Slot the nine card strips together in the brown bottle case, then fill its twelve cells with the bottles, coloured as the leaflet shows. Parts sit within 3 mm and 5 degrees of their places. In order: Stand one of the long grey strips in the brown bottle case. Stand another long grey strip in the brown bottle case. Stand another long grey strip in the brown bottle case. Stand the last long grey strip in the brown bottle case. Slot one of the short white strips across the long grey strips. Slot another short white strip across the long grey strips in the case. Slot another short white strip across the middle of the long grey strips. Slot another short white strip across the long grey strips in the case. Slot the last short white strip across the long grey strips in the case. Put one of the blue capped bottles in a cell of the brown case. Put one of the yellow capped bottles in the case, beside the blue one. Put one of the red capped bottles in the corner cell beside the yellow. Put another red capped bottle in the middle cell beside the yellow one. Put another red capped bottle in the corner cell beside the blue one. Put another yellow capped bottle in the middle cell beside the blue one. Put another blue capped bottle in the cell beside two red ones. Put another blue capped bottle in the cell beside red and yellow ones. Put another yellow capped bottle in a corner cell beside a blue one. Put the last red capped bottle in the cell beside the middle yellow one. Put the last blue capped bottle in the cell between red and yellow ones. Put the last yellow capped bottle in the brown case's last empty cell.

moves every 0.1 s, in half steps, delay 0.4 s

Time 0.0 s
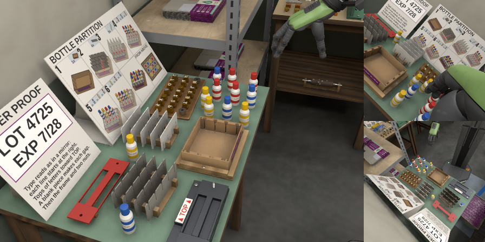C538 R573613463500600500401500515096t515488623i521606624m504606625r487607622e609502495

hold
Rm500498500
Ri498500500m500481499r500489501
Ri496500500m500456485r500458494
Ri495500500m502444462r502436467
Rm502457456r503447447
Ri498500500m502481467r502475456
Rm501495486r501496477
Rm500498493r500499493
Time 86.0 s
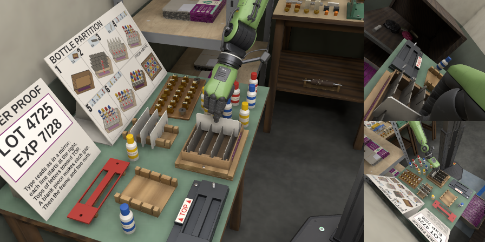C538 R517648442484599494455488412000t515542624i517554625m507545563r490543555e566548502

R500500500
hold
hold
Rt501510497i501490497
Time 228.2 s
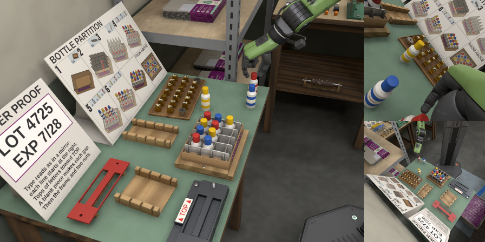C538 R552651502500599517400500499013t515527624i515566626m506544574r490540566e637566517

Rt500504499i500494498m500500499r500500499
Rt501509497i501491496m500500497r500500497
Rt501513496i502490496
Rm500500497r500500497
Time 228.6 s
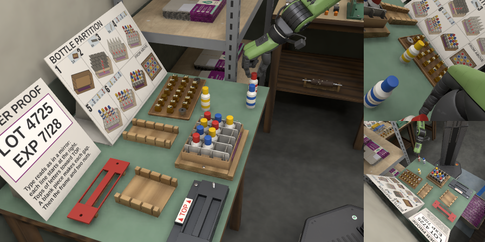C538 R552651502500599517400500499007t515530625i516561626m506544574r490540566e636566517

Rt501512497i502489497m500500497r500500497
Rm500500497
Rm500500497r500500497
R500496500
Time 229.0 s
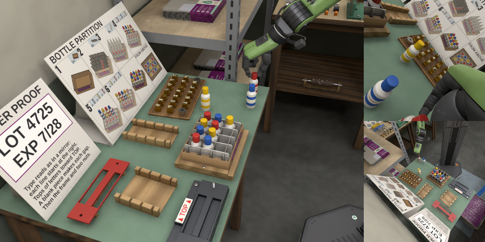C538 R552651502500599517400500499006t515530624i516559625m506544572r490540563e637566517

R500478500500504500500m500500497r500501497
R500456500500508500500
R498434496502512500500
R497420490502516500500m500500497r500501498
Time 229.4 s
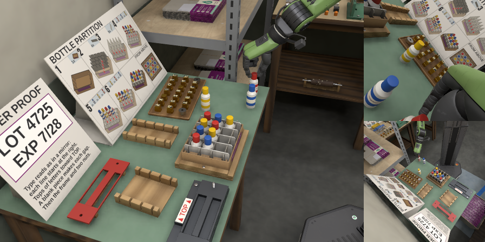C538 R552651502500599517400500499006t515531624i516559626m506544568r490540560e637566517

R488418471502518500500
R480428448502514502500
R469446424500504502500m500501499r500501499
R463464407500494500500
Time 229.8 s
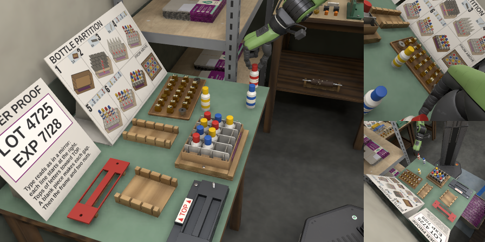C538 R551641502501598518400500506006t515531624i516559626m507544566r490541558e636562521

R457478399500482500500
R457486399500474500500
R457490399500470500500
R457490397500470500500
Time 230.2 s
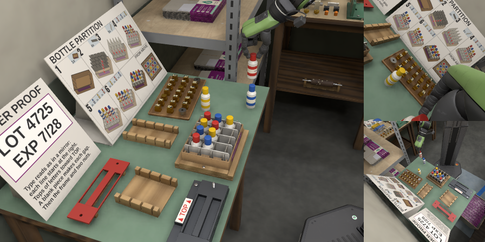C538 R547628490501598518401499512006t515531624i516559626m507545563r490542556e632563521

R457490397498470502500
R458490395498468502500
R460492395500468502500
R459492397500468500500
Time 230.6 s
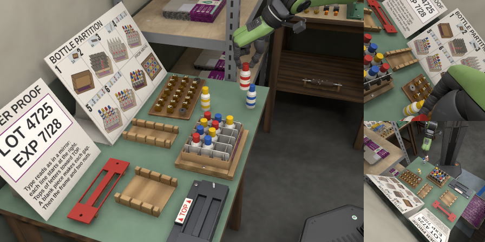C538 R538625470499598518400500495007t515531624i516559626m507545563r490543556e629578501

R459498399500470500500
R461508403498472500500
R468526419498478502500
R476540438498482502500
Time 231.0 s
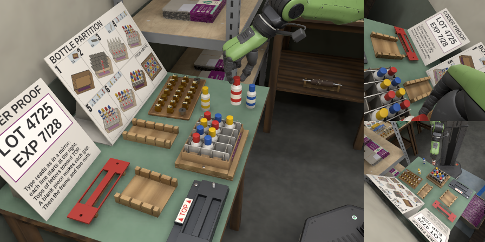C538 R529623449494598517404499473007t515531624i516559626m507545563r490543556e622587480

R487546465500490500500t502511497
R495540482500494500500
R498524494
hold
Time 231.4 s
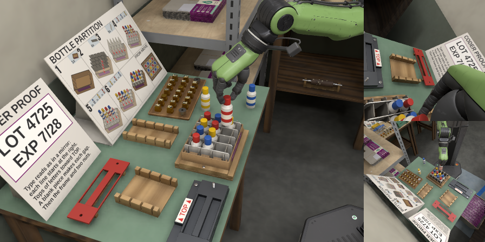C538 R522626431491598515410498456007t515531624i516559626m507545563r490543556e615589462

hold
hold
R502504500500500502500
R500508500500498502500
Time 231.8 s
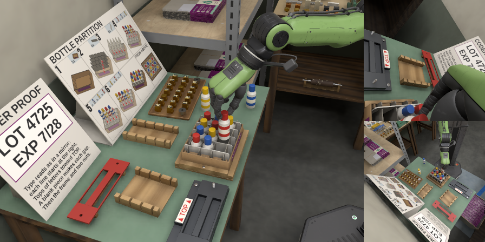C538 R520633427490598515412499452007t516531624i516559626m507545563r490543556e614589458

R500512500
R500514500
R500522500
R500530500
R500540500
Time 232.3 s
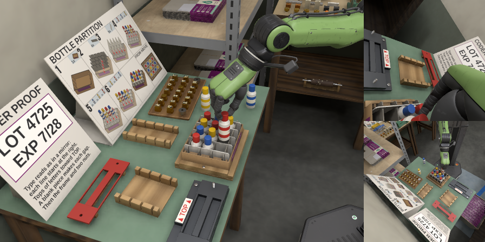C538 R520633427489598515412498452007t516531624i516559626m507545563r490543556e614589458

R500550500
R500548500
R500538498
R500522498
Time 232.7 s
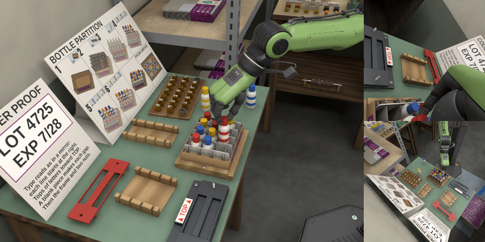C538 R520638427489598515412498452007t516531624i516559626m507545563r490543556e614589458

R502508500
hold
hold
Rt501509498i501492497
